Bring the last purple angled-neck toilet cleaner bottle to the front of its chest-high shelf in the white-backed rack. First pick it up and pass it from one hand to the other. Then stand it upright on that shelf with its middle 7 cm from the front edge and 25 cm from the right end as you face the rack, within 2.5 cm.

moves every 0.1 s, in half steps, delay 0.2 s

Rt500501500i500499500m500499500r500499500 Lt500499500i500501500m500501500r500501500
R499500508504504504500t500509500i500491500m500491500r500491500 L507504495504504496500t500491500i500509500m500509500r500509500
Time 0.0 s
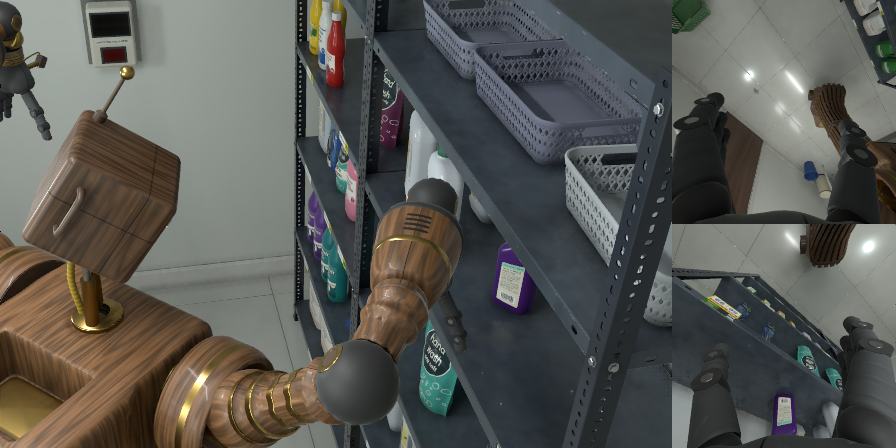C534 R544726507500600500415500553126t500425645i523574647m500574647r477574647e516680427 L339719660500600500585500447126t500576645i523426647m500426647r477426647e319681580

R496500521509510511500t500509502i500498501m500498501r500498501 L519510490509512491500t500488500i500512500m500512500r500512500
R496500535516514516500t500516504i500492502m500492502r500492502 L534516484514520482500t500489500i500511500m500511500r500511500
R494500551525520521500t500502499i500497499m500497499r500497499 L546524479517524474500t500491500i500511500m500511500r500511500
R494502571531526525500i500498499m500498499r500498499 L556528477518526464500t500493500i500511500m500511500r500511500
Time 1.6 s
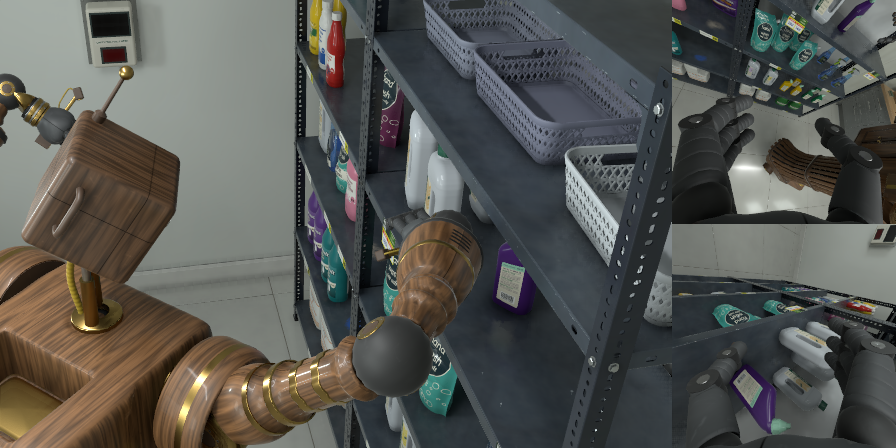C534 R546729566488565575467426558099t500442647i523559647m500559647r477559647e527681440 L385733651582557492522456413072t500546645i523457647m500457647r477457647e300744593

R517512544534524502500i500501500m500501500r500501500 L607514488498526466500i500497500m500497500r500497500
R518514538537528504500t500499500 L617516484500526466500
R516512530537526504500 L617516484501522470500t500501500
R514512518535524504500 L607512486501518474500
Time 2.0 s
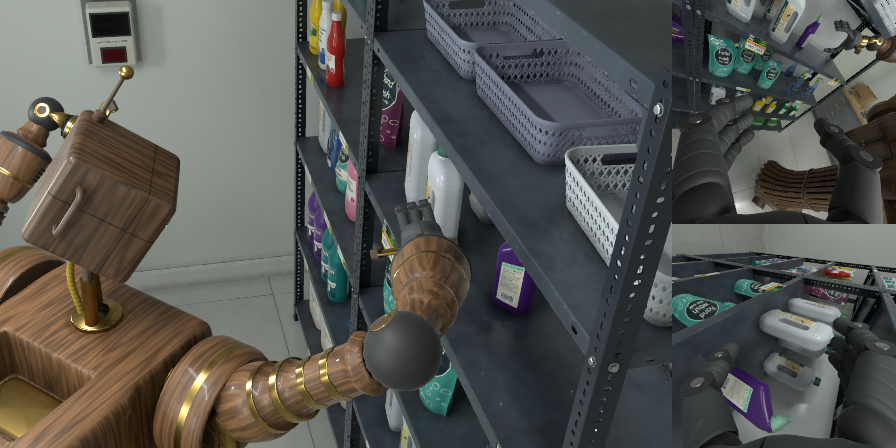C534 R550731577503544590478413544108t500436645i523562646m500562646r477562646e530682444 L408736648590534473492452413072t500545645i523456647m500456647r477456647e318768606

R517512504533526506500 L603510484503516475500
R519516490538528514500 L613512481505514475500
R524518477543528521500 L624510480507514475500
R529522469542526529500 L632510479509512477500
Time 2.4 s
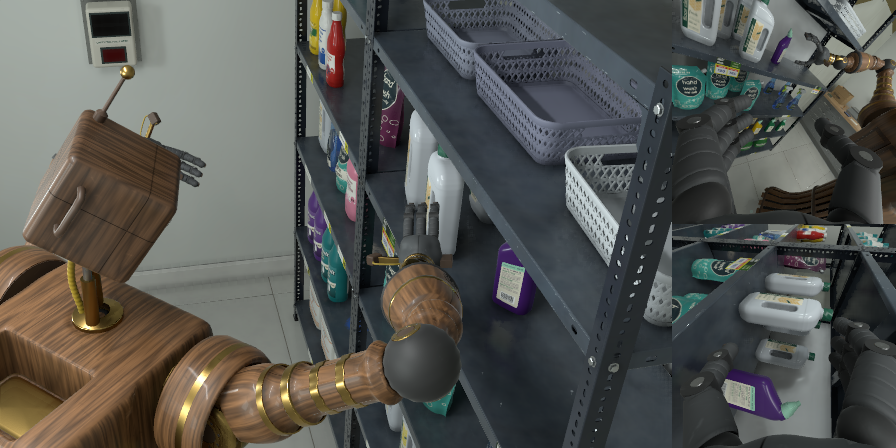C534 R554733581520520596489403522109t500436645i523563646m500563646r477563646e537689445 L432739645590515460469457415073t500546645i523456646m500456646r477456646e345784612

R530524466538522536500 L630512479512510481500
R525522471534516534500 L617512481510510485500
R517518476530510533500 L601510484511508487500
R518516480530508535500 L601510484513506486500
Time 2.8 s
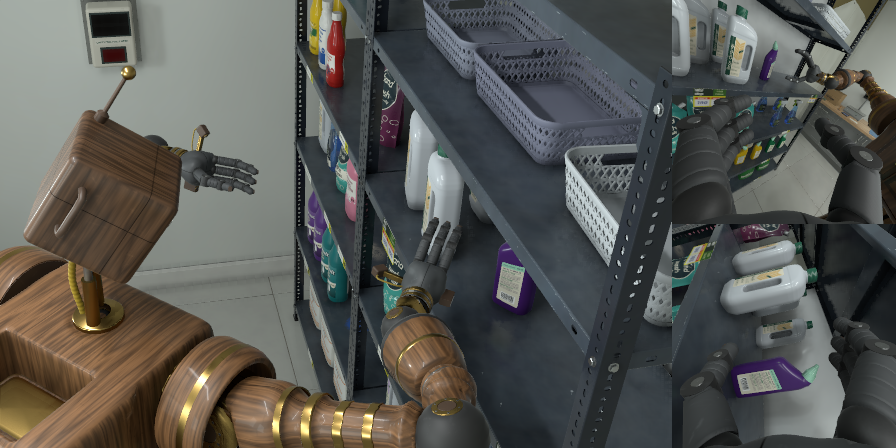C534 R560738574536497593515402491109t500436645i523563646m500563646r477563646e548714438 L461741640587504451455470416073t500546645i523456646m500456646r477456646e375793610

R524516481535510540500 L615512481513508488500
R530516482533510540500 L616512477513508490500
R529514489528506537500 L602510478511506493500
R523512493526506531500 L588508482509504493500
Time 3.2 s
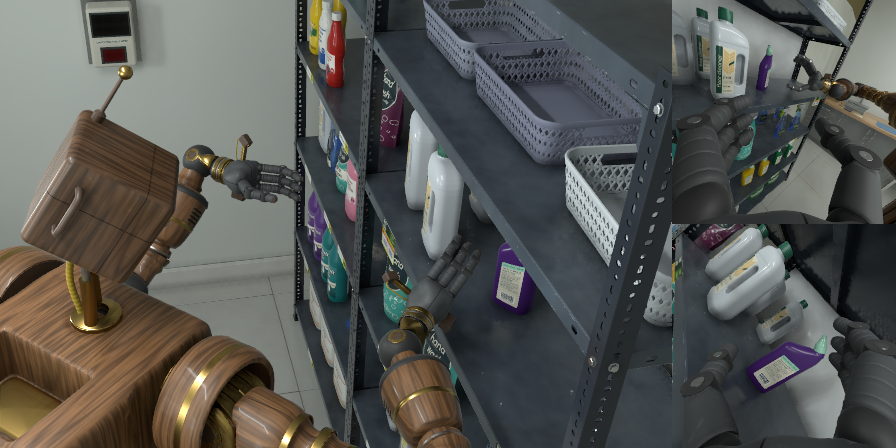C534 R565742570545486588540415466109t500436645i523563646m500563646r477563646e550747433 L486743636584500445446482418073t500546645i523456646m500456646r477456646e399791606

R524508497526508533500 L586506480509504493500
R529506503529508541500 L598506477511504493500
R539508506530508549500 L604508474511504495500
R546508511528508551500 L594508475509502495500
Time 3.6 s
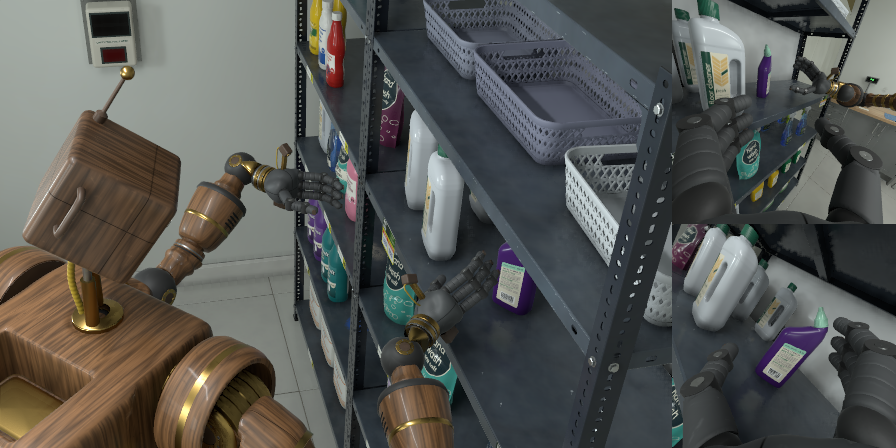C534 R572744568554482582558438448109t500436645i523563646m500563646r477563646e546772436 L507745630581499441442492419073t500546645i523456646m500456646r477456646e415785601

R544506513522508552500 L574506481506500495500
R538502516514508553500 L555504488504500498500
R532500514506508550500 L532500494504498500500
R525498507499506542500 L512500497502498500500
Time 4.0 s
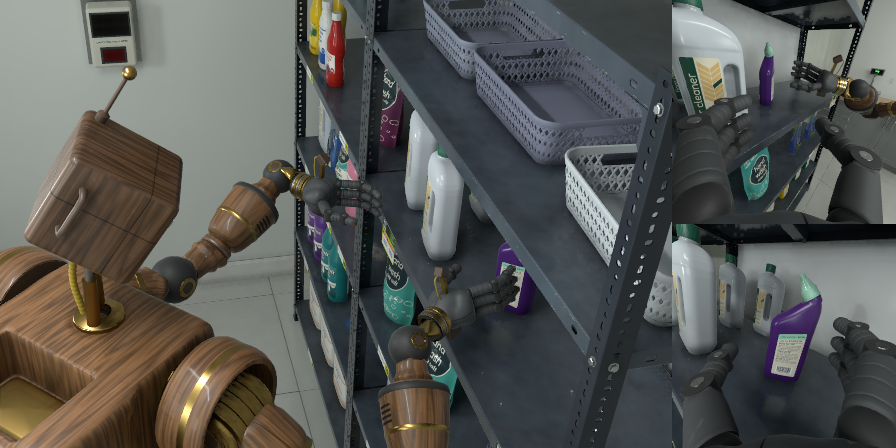C534 R582747571565491576572476435109t500436645i523563646m500563646r477563646e541792450 L527747625580499439439499420073t500546645i523456646m500456646r477456646e427775598

R518498500494502535500
R513498494491502527500
R507498493492502517500
hold
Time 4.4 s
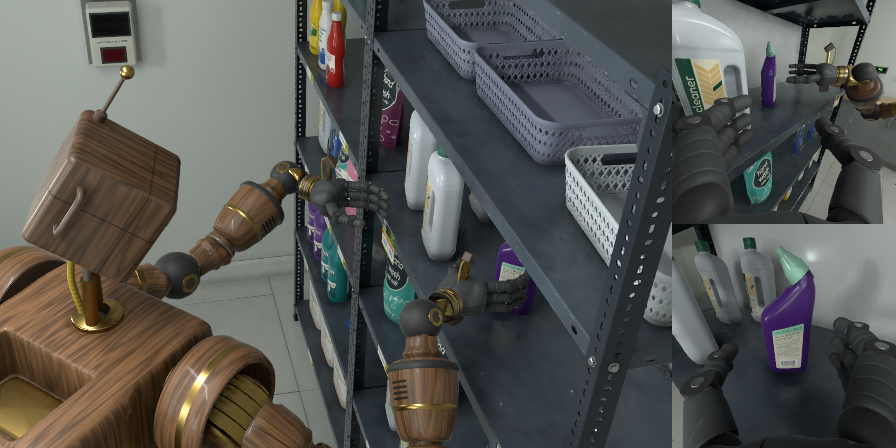C534 R587747572567512573574498433109t500436645i523563646m500563646r477563646e543792461 L530748625580500440440500420073t500546645i523456646m500456646r477456646e429771597

hold
R500500500
hold
L500498500
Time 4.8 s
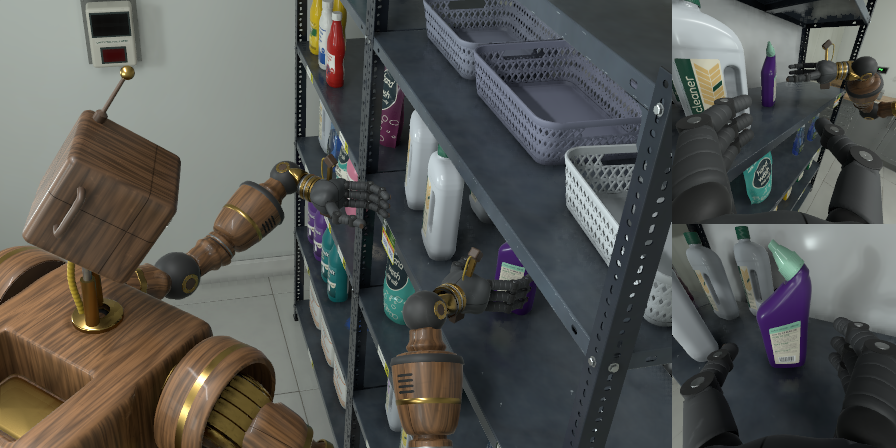C534 R588747572567518572574500432109t500436645i523563646m500563646r477563646e545790463 L530747625580500440440500420073t500546645i523456646m500456646r477456646e429772597

R502500502
R512500515500498500500
R522500530500496500500t500502500i500499500m500499500r500499500
R529500539t500506501i500497501m500497501r500497501
R531500541502498500500t500504500i500496500m500496500r500496500
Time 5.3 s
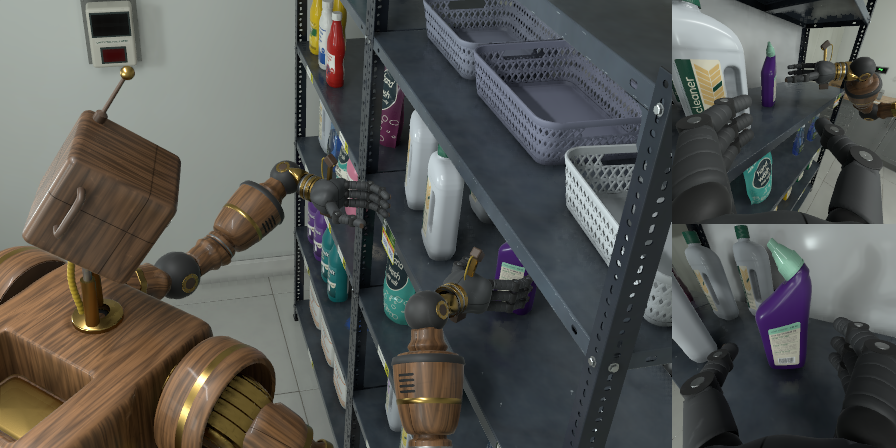C534 R589747573566518573574500433109t500436645i523563646m500563646r477563646e544792465 L530747625580500440440500420073t500546645i523456646m500456646r477456646e429771598

R528498537t500504500i500495500m500495500r500495500
R525498527i500496500m500496500r500496500
R518498520i500495500m500495500r500495500
R514498517t500502500
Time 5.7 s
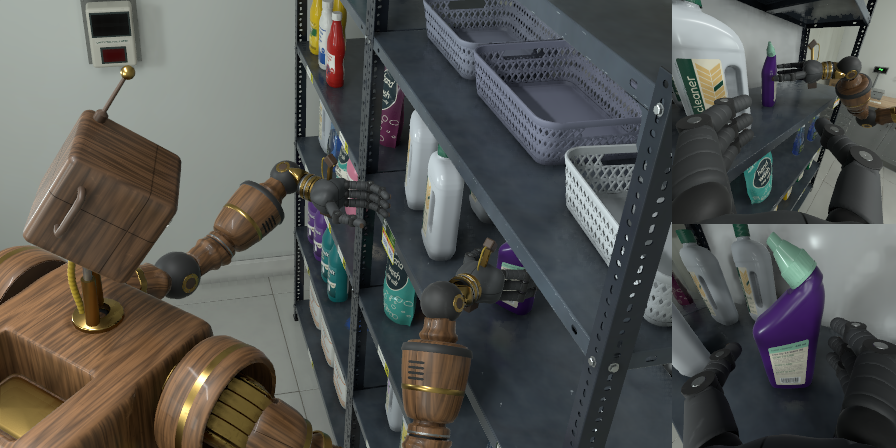C534 R596747582565517574575500434101t500440645i523559647m500559647r477559647e542796479 L530748625580500440440500420073t500546645i523456646m500456646r477456646e429771598

Rt500502500
Rt500503500i500498500
Rt500501500r500499500
Rt500507501i500495501m500495501r500496501
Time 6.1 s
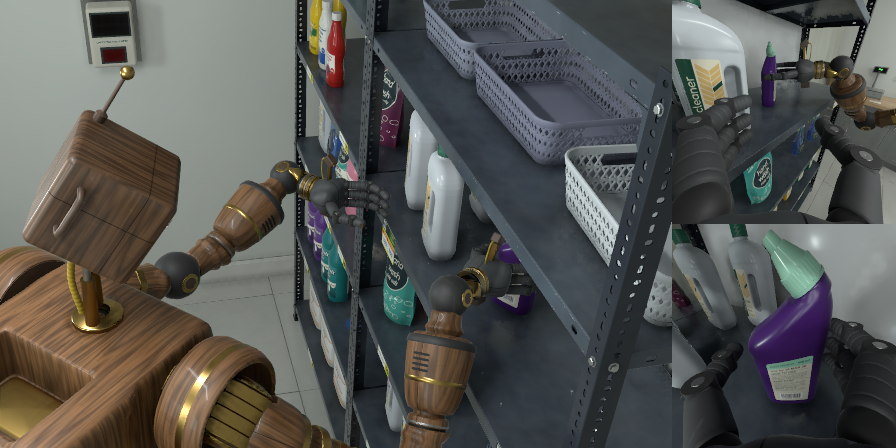C534 R599747586565517574575500434095t500442645i523555647m500555647r477555647e540797485 L530747625580500440440500420073t500546645i523456646m500456646r477456646e429771598

Rt500514501i500492501m500492501r500492501
Rt500522500i500488500m500488500r500489500
Ri500489500m500490500r500490500
R498496502t500519498i500487499m500487499r500488499
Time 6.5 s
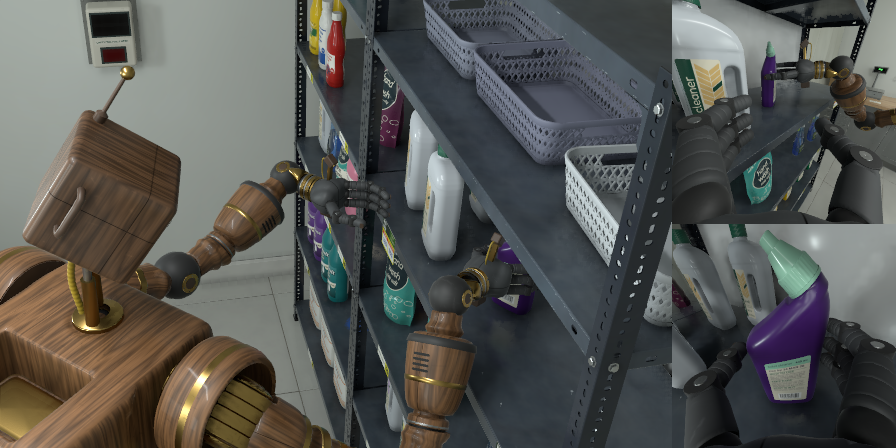C534 R599747585565517574575500434084t500449646i523552647m500551647r477550647e540797484 L530747625580500440440500420073t500546645i523456646m500456646r477456646e429771598

R496480502t500519498i500486500
R486462504t500520497m500486499r500487499
R459462515500498498500t500521498i500487500
R429476526m500488500r500489500 L496498498
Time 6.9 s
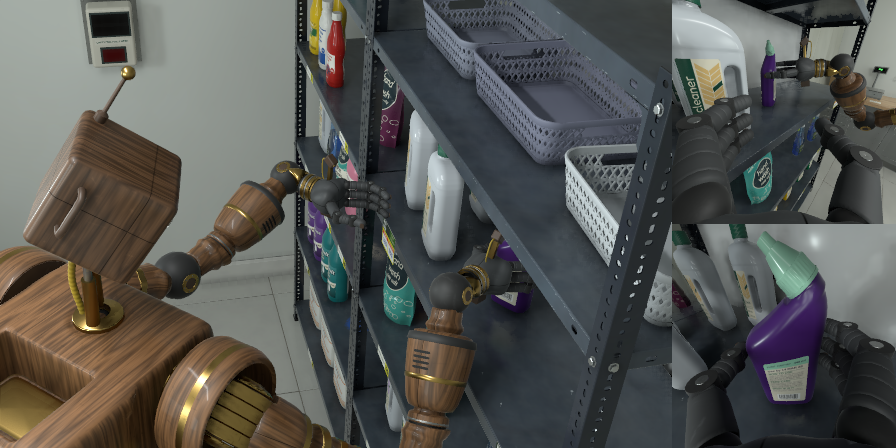C534 R599745586565518574575500434080t500450646i523549647m500548647r477548647e541796486 L530748625580500440440500420073t500546645i523456646m500456646r477456646e429771598

R407486535500496500500
R400490538502494500500
R401494536502494500500
R409498531500494500500
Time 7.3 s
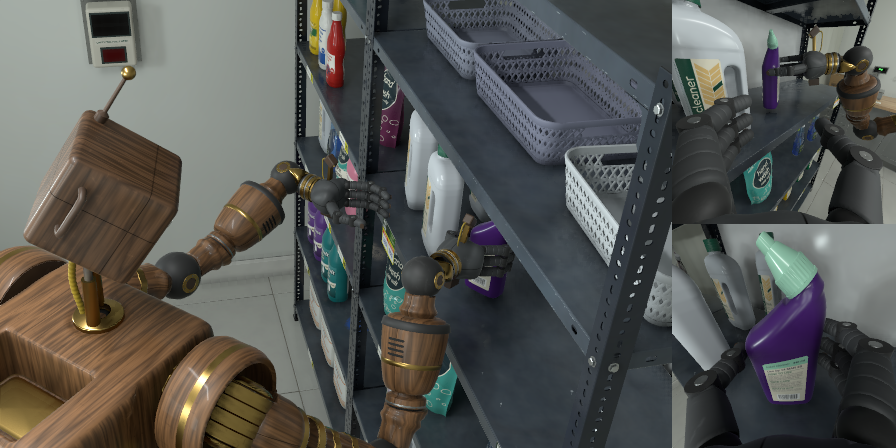C534 R583741593563518576577500436080t500450645i523548647m500548647r477547647e534800499 L530747625580500440440500420073t500546645i523456646m500456646r477456646e429771598

R420496525
R432498522500496500500
R449504516
R467510510
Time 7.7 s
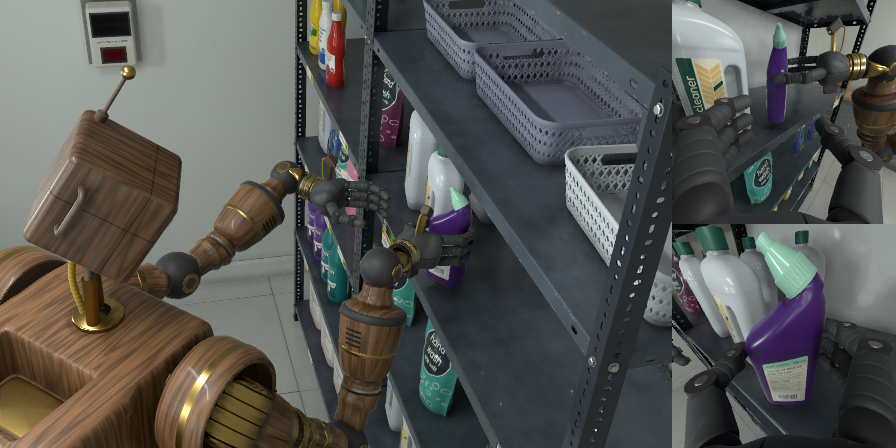C534 R564741600561518578579500438080t500450645i523548647m500548647r477547647e516807517 L530748625580500440440500420073t500546645i523456646m500456646r477456646e429771598

R484508504502498500500
hold
hold
hold
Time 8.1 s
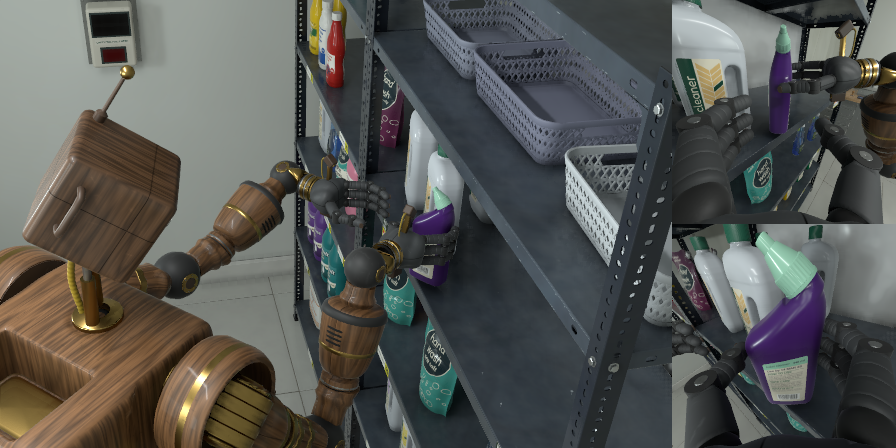C534 R558743602559517579580500440080t500450646i523548647m500548647r477547647e505809522 L530748625580500440440500420073t500546645i523456646m500456646r477456646e429771598

hold
hold
R496494496
hold
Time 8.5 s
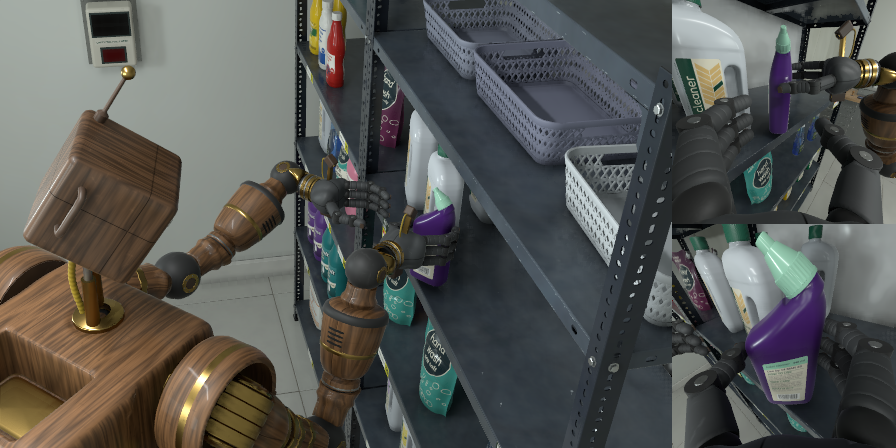C534 R559743602559517579580501440080t500450645i523548647m500548647r477547647e505810522 L530748625580500440440500420073t500546645i523456646m500456646r477456646e429771598

hold
hold
R498506496500496498500
R500518496500494498500
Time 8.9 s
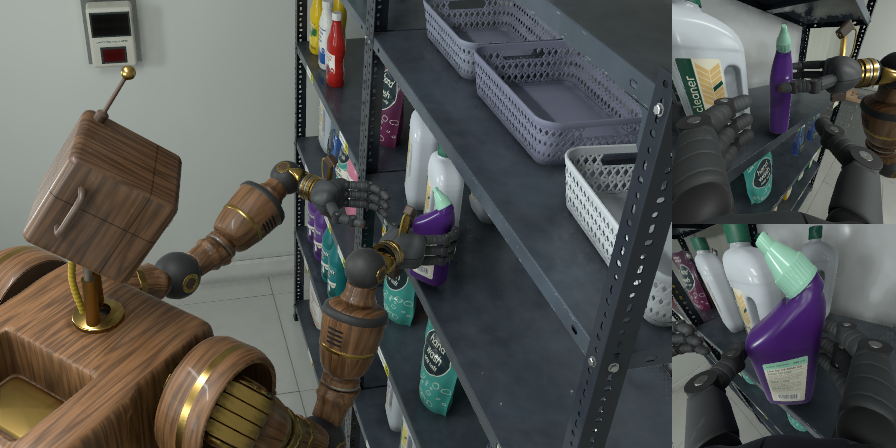C534 R558743602559517579580501440080t500450645i523548647m500548647r477547647e505809522 L530748625580500440440500420073t500546645i523456646m500456646r477456646e429771598

R500518496
R500514496t500517499i500491500m500492500r500492500
R498506498t500506500i500497500m500497500r500497500
R498502500t500499500i500501500m500501500r500501500
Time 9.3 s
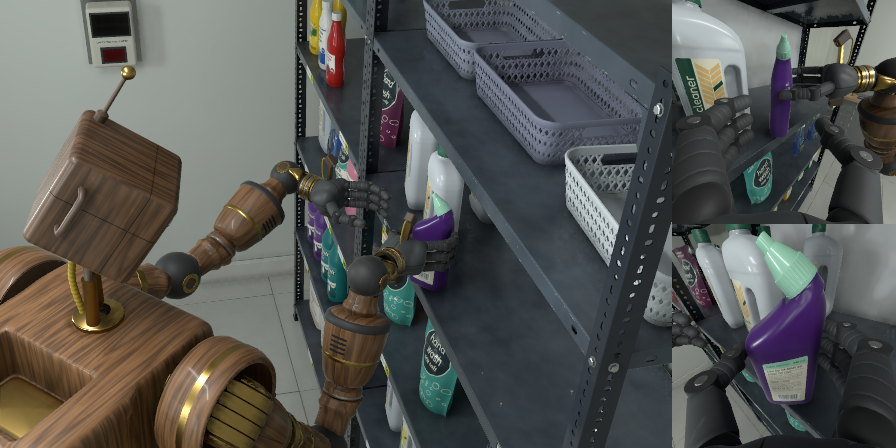C534 R559747601557517580581500442080t500450645i523548647m500548647r477547647e506812518 L530748625580500440440500420073t500546645i523456646m500456646r477456646e429771598

Rt500498500i500502500m500502500r500502500
Rt500497500i500503500m500503500r500503500
Rt500496500i500503500m500504500r500504500
Rt500494500i500505500m500505500r500506500
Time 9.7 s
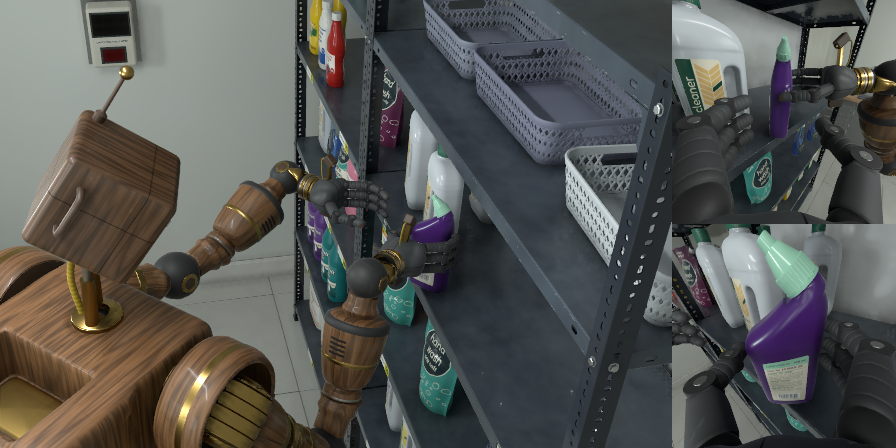C534 R558747601557517580581500442085t500448645i523551647m500550647r477549647e506812517 L530747625580500440440500420073t500546645i523456646m500456646r477456646e429771598

Rt500496500m500504500
Ri500502500m500502500r500503500
hold
R500498496t500497500i500503500m500503500r500503500
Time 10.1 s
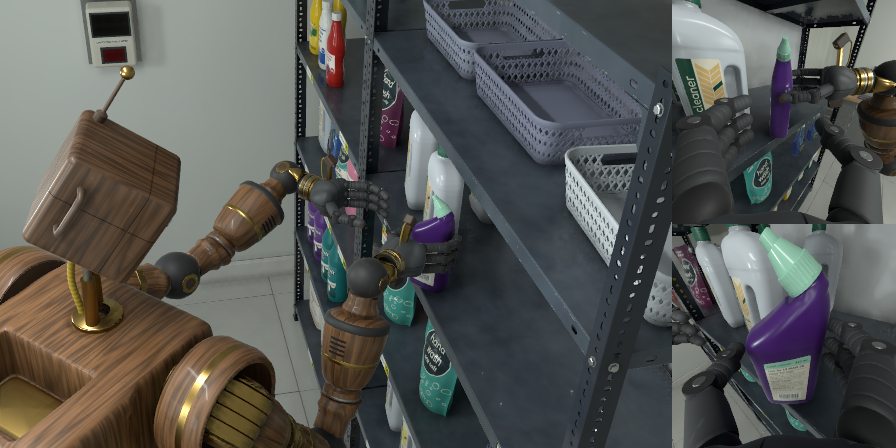C534 R558747601557517580581500442094t500443646i523556647m500555647r477555647e506812517 L530747625580500440440500420073t500546645i523456646m500456646r477456646e429771598

R492498487500496500500t500492500i500507500m500508500r500507500
R483500476500490500500m500507500r500507500
R476500463500486502500 L506498495
R468496453500484500500 L513498488
R458486452502482500500 L518500484
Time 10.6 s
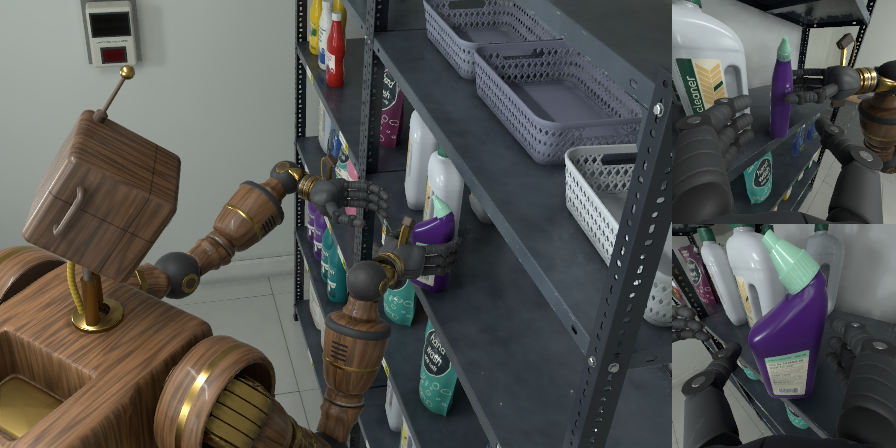C534 R557748599554517582583500445105t500438646i523561647m500561647r477560647e508813513 L530748625580500440440500420073t500546645i523456646m500456646r477456646e429771598

R449474462506478499500 L520500484
R443450495510480497500 L522498483
R439426529511484495500 L522500485
R435414550511484495500 L519502490
